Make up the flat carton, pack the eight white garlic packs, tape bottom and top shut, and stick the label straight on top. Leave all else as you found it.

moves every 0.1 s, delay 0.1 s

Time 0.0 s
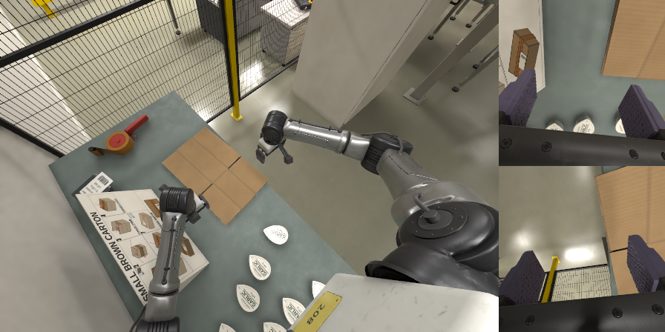C565 R519684352500600500425500433094e593626318 L449684289500600500575500566094e445649208 E458565

hold
E510501
E534503
E568506
E600508
E619510
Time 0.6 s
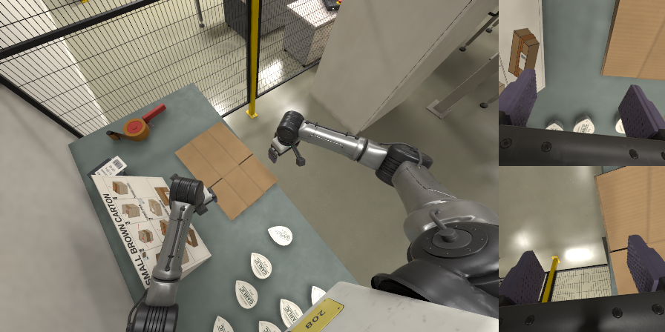C566 R537684347500600500416500446094e605626302 L458683297500600500584500554094e441649217 E467566

E621510
E604509
E571506
hold
hold
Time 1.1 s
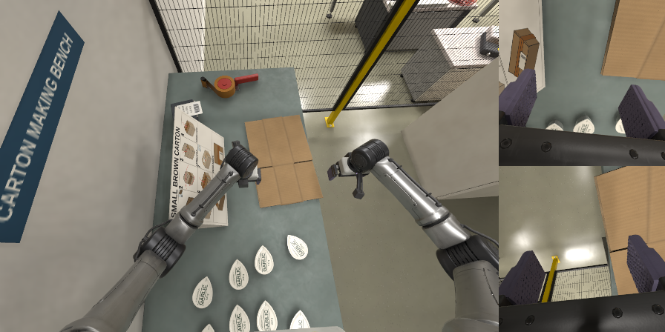C568 R589683313500600500400500497094e623626239 L495683309500600500600500503094e440648250 E498569

hold
hold
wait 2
R500502490495500498460 L504500497500502500460
R499504477490499495460 L507499494500505500460
R498508459482498490460 L509499492500506501460
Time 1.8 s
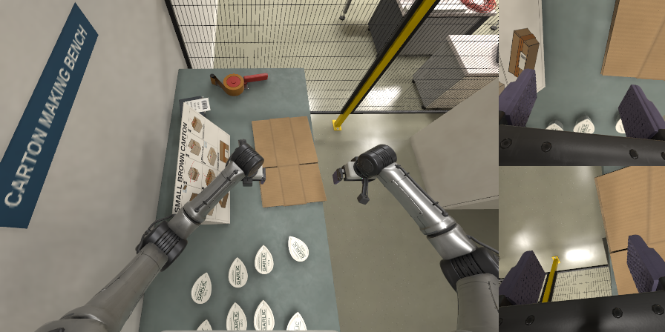C569 R591684308501600498400501500094e624626235 L497683309500600500600500499094e440648252 E500569

R497510444475497487500 L509500491500506501500
R496512436471496486460e497504500 L513500490500509501500
R495513435470495486460e500497506 L516501488499513501460
R495516436471494489460e502492512 L519501486499515501460
R494519438473494494460e501491514 L520501486500515501460
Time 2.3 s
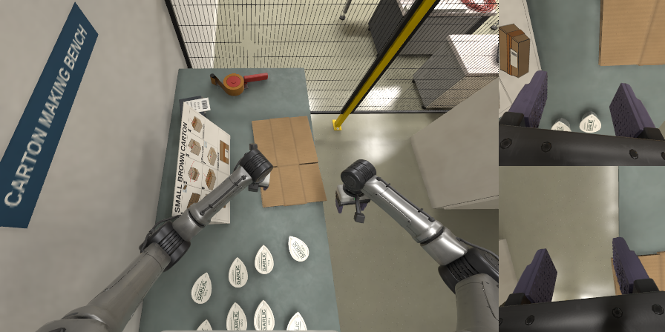C569 R589689281523588458403520489060e623626235 L504683304498600500599502483068e443648252 E500569

R492524440475493499460e498497511 L518503488500516500460
R490527442477491503460e494503507 L516504492499517500460
R487528444481488508467e492508501 L513506495499517501460
R485526444486485512500e493511492 L513506497500517501464
R482523444491482516500 L512508498500518500500
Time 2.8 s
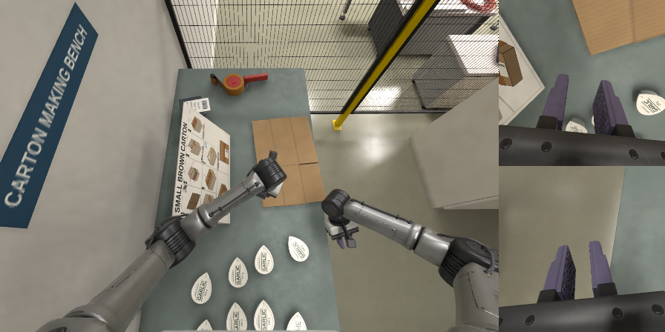C569 R585701250533564431407512466015e622626239 L512684299497600500590503456027e446647254 E500569

R479519444496479520500 L510509500500518499500
R477515448501477523500 L508510504500517499500
R476511450504475524500 L507511506499517500500
R476505455506474523500 L505512507499518500500
R476501458508474522500 L504512509500518499500
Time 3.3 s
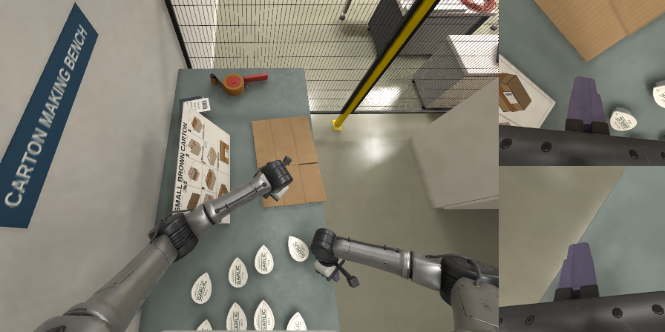C569 R572711220535575444433478429000e622630228 L518690300497600500569502427000e449644259 E500569

R477496464510474522500 L502513511500517499500
R477493467511473521500 L502514513500517499500
R478489471513473520500 L501514514500517499500
R477488472514473520500 L500513513500516499500
R478486472514473519500 L499510511499513499500
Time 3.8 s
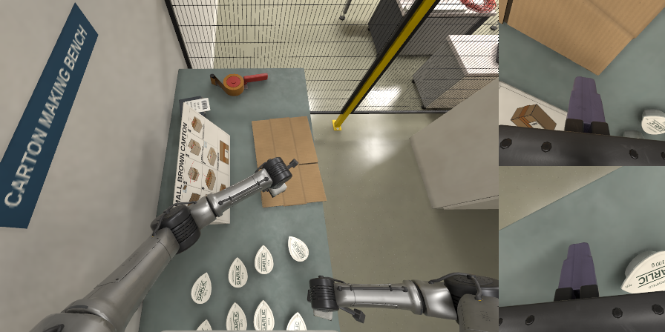C569 R560708202523594475484479404000e624630220 L519697306498600501543501410000e451640263 E500569

R478486473514473518500 L499509510500510499500
R481489479511478515500 L499508509500509499500
R486492485508484512500 L499507508500508499500
R493496492505492507500 L500504506500505500500
hold
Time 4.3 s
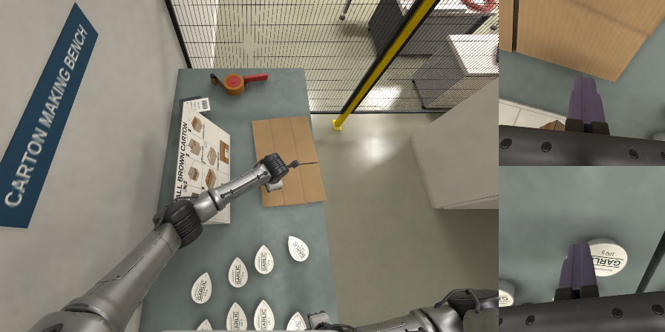C569 R551702191502600498524498403000e625630214 L518701311500600500527500404000e452638266 E500569

R500500500500500500500
hold
hold
hold
B505500499
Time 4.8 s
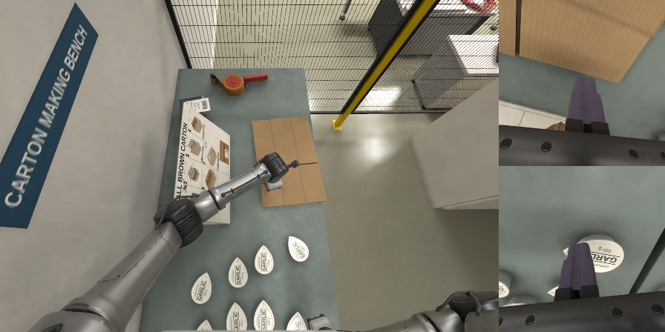C569 R551702190500600500526500403000e625630214 L518702311500600500526500403000e453638266 E500569

B514500497
B524500494
B534501492
B544501490
B552501489
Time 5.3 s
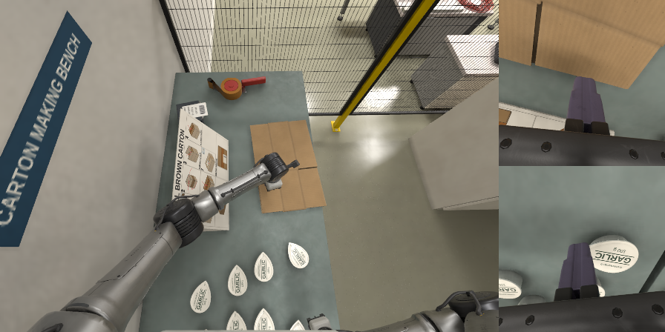C569 R551702190500600500526500403000e625630214 L519702311500600500526500403000e453638266 E500569

B558501487
B563502486
B568504484
B571505484
B571505484
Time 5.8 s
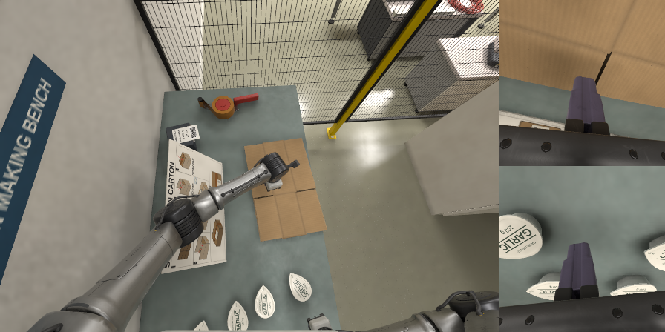C569 R551702190500600500526500403000e625630214 L519702311500600500526500403000e453638266 E500569

B571505484
B569506484
B566507485
B561507486
B555507487
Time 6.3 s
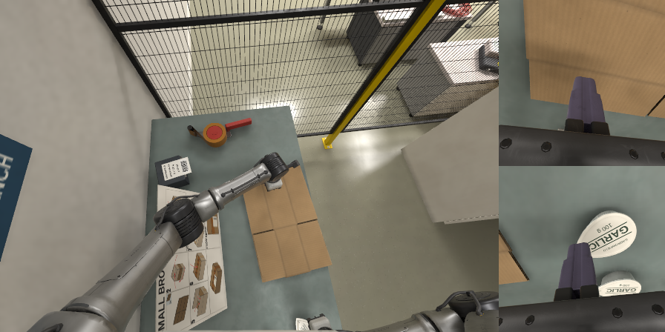C569 R551702191500600500526500403000e625630214 L518702311500600500526500403000e453638266 E500569

B547507489
B539506491
B530504493
B520503495
B509502498
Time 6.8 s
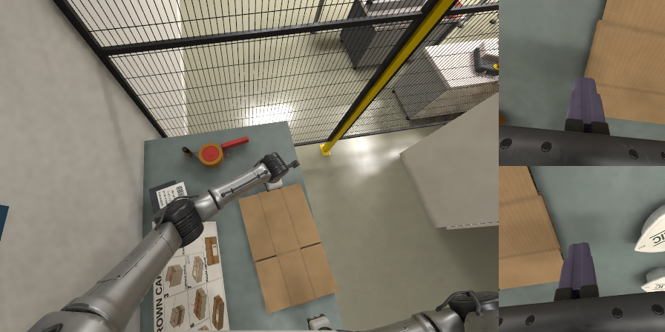C569 R551702191500600500526500403000e625630214 L518702311500600500526500403000e453638266 E500569

hold
hold
hold
hold
hold
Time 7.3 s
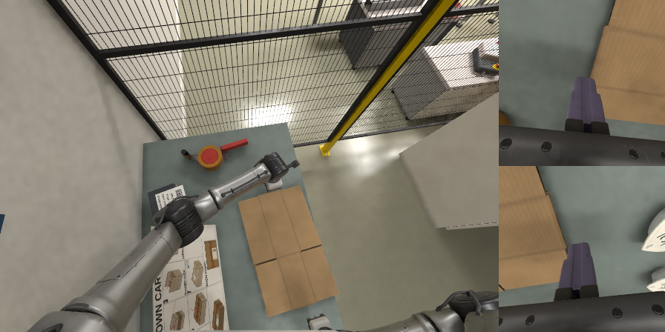C569 R551702190500600500526500403000e625630214 L518702311500600500526500403000e453638266 E500569

hold
hold
L498500500 B501500498
R501500500500499500500 L495500498500499500500 B502500494
R502500500500497500500 L492500497500497500500 B504501489
R502500500500496500500 L489500497500496500500 B505501485
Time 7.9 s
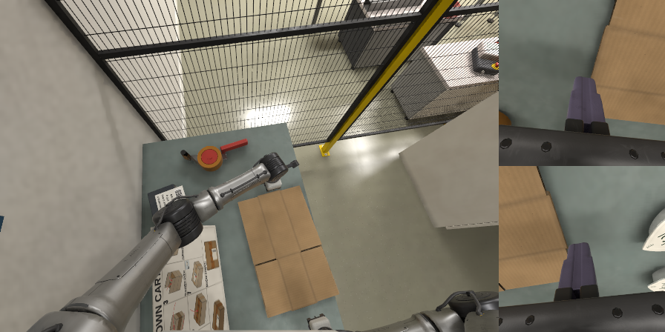C569 R551702190500600500527500404000e625630214 L517702311500600500527500404000e451639266 E500569

R501500501500496500500 L486500497500497500500 B506501482
R503500501500497500500 L487500496500497500500 B506501481
R502500500500497500500 L488501495500497500500 B506501482
R502500500500497500500 L491500496500497500500 B505501486
L494500498 B503501491
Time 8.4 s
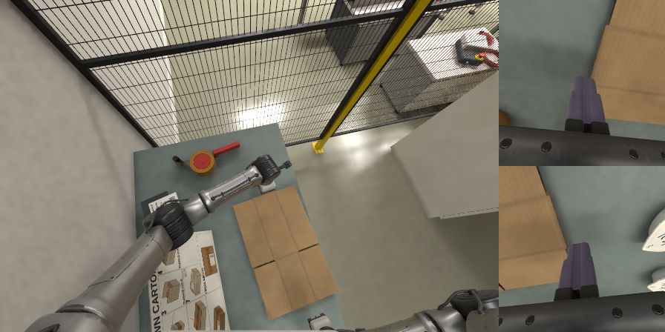C569 R552702191500600500532500405000e626629215 L511702309500600500532500405000e445641264 E500569

L497500499 B501501496
hold
hold
hold
L500500500
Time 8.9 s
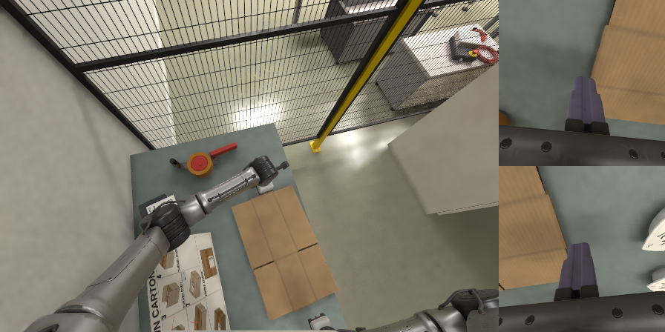C569 R552702191500600500534500406000e626629215 L510702308500600500534500406000e443641263 E500569

hold
hold
hold
R499507503 L501507500
R499516506 L501516500
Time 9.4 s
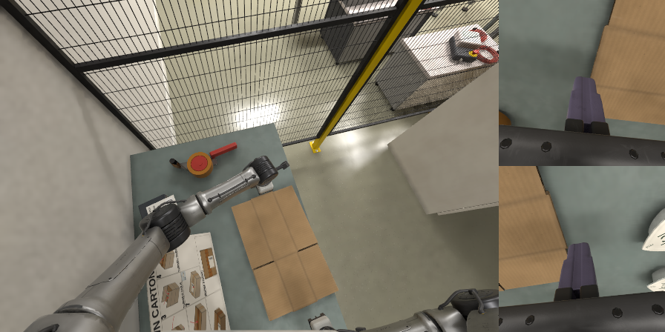C569 R552702191500600500534500406000e626629215 L510702308500600500534500406000e443641263 E500569

R498529510 L502529499
R497537512 L502537500
R497537510 L502537499
R499529506 L501529499
R500519502 L501520498
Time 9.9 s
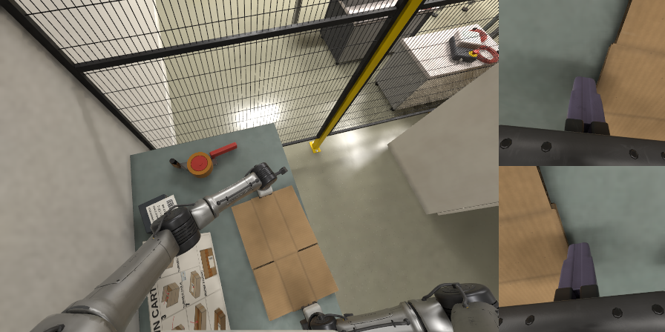C569 R551718196500600500534500406000e621634217 L511718308500600500534500406000e450642261 E500569

R500512501 L500513499
R499508500 L500508500
R500507500 L500506501
hold
L500501500
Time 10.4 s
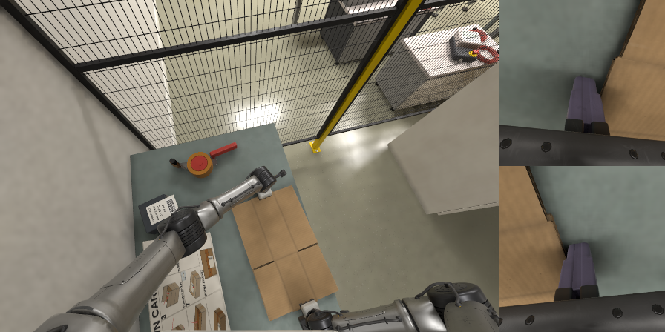C569 R551724196500600500534500406000e618636217 L511724308500600500534500406000e455642260 E500569

hold
hold
R500502500 L500502500
R500504500 L500504500
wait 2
R499502503e498502505 L501501497
R498500506 L502499494
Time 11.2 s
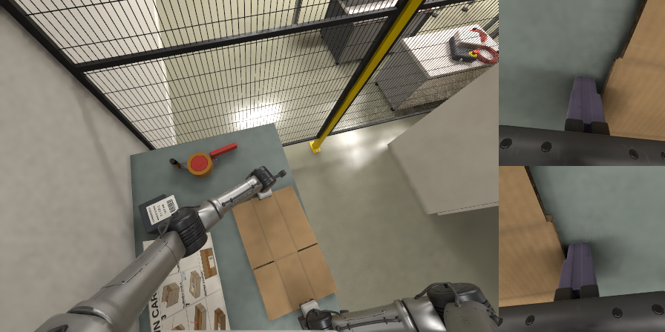C569 R551724196500600500534500406000e618636217 L511724308500600500533500406000e455642260 E500569

R497498508 L503497492
R497496507 L502494493
R498493506 L502493495
R498492508 L503492494
R497490510 L504491494
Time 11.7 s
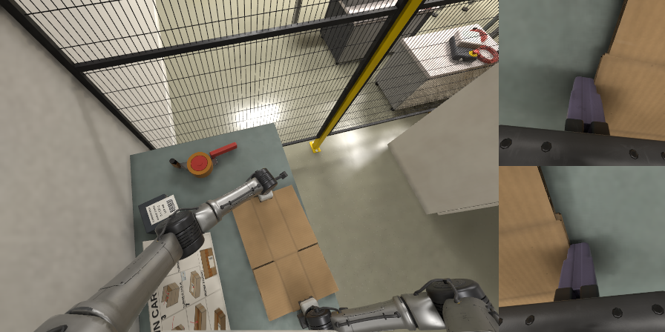C569 R550721198500600499534499406000e618635219 L511721306499600501534501406000e452643259 E500569

R496489511 L504490495
R496487513 L503489496
R496487514 L503488498
R496485515 L503486499498501499500
R495484515502501501500 L504484499
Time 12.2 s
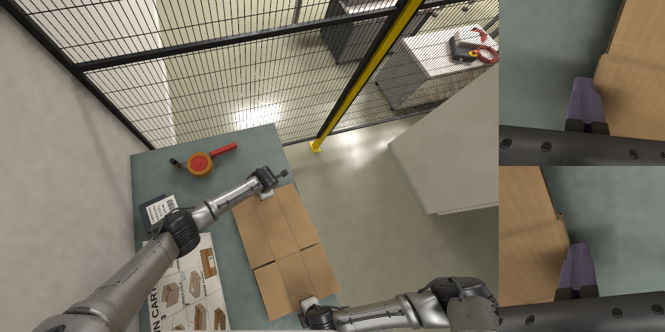C569 R550715200501600498534498406000e620634221 L512715306499600501534502406000e450643260 E500569

R495482517 L504482499
R495480518 L504481499499501499500
R494479520502501501500 L504481501499501499500
R493480522 L503481503
R492480525503501501500e500495514 L503480505499502499500
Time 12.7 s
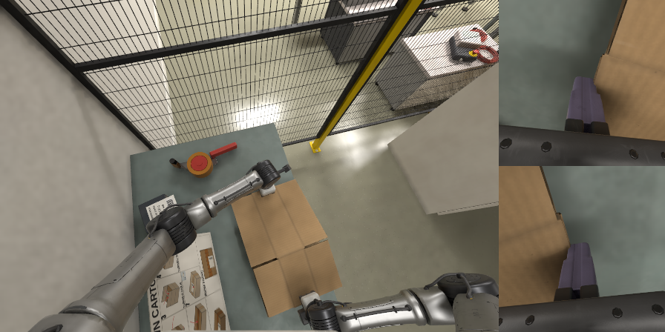C569 R548706205501600498533498406000e622631223 L512706308500600501533501406000e447642262 E500569

R491480528503502501500 L503480507
R491481530503502501500 L503481508
R491482531503501501500 L503482508499501499500
R491483532505501501500 L503482508499502498500
R490483533506502502500 L504483509499502497500
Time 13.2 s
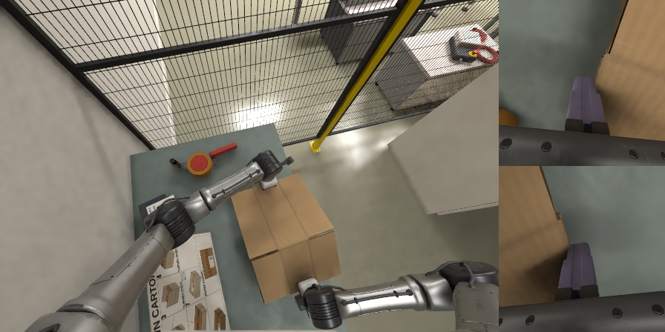C569 R544697217500600500531501405000e622629230 L513697312500600501531500405000e447639265 E500569

R490485533507502502500 L503484508498502496500
R490485533509502503500 L504485507498502495500
R490486534510502503500 L503486506499502495500
R490487535511502503500 L504487506499501494500
R491489535511502503500e496498513 L503488505499501494500e494497505
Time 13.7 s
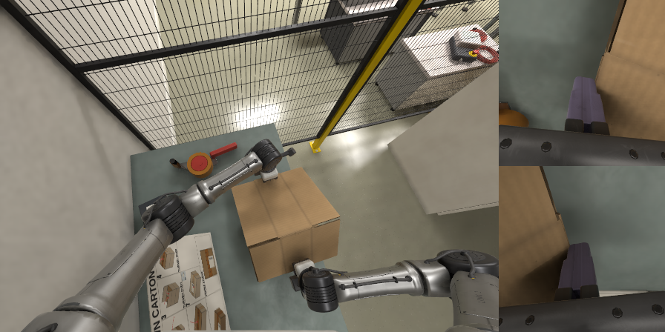C569 R539689233496599513528513405000e621628235 L515689316507600499528497404000e446637268 E500569

R490491535512501503500 L503489505499502493500
R491491533514501504500 L503490503498501493500
R491492531515502504500 L504491499498501492500
R492493529517502505500 L505492494498501491500
R492493528519501505500 L506493489498501490500
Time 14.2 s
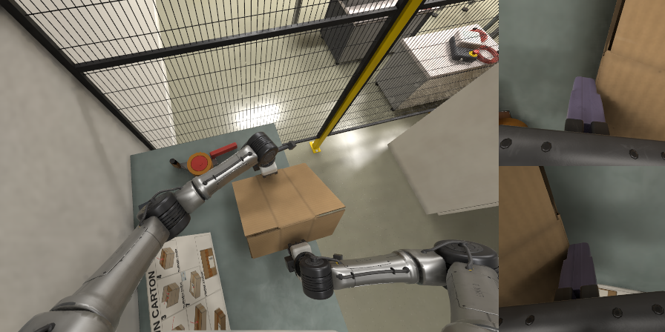C569 R534683252491592537523539411000e619628240 L517682318521598496525490404000e442637269 E500569

R494495521519501505500 L506495484498500491500
R497498514517501505500 L507497480498500493500
R498500507515500504500 L506500477
R500501502512500502500e500503494 L506501479
R500502500509500502500 L506502480
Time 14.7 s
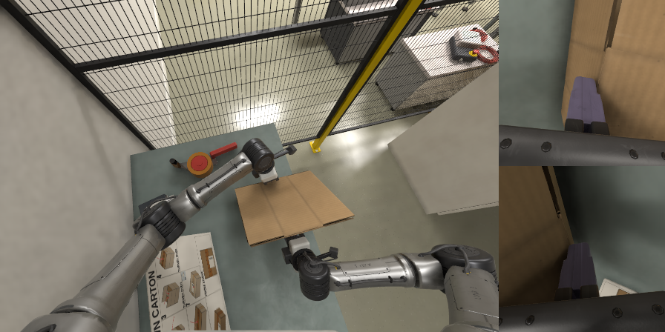C569 R532682260485578561519563425000e619630237 L520681310532594493524485404000e439641264 E500569

R500505501 L505502484
R502515496497500499500 L502500498
R503526490489500497500 L498499514498500499500
R504533484488500497500 L496498522
R505534481492500498500 L495498518
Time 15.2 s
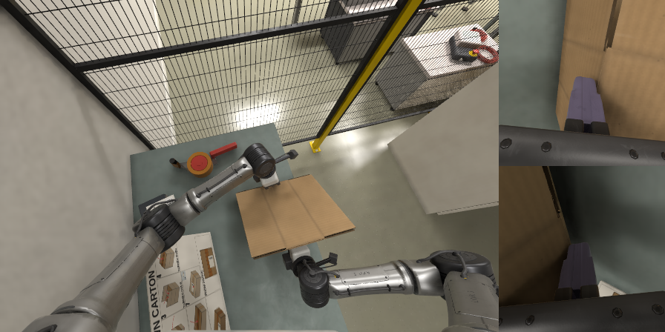C569 R533690255485579559519561423000e618632234 L520681310533594494524485404000e440640264 E500569

R505535481e495508492 L497500510
R504535484e493509493 L498500507
R502533489e492509493 L499500506
R502531491e492508493 L499500505
R502527493e492508495 L499500504
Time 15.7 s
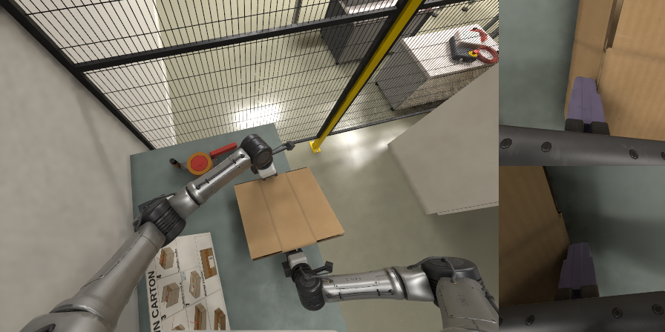C569 R535706248486582556520558421000e616635231 L519680315533594493524485404000e440639266 E500569

R501524495 L499500505
R501522497 L499500505
R501520496499500500500 L499499506
R502513492497500499500 L497498510500500502500
R503507488495500499500 L496497514501500503500
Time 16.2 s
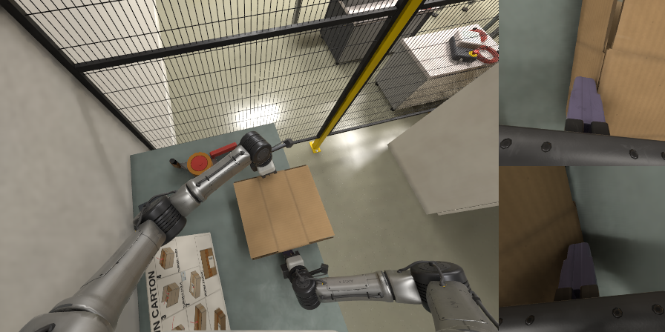C569 R536719245486582556520557421000e612639228 L518680317533594493524485404000e441638267 E500569

R504502487494500499500 L496497516501501503500
R504500488494500499500 L496498513501501503500
R502499493 L498498507
hold
L500500500
